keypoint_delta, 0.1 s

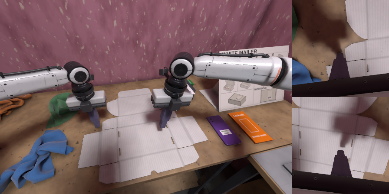R 69 409 309, -12 99 -3, 97 13 21, 0. L -220 450 341, 0 100 -1, 98 0 21, 0. Base. Head -6 40. Camera 472, 0 65 76, 100 0 0

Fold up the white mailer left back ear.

R470525487485497496493501498 L502513501499499503499499503 B500500500 E499500
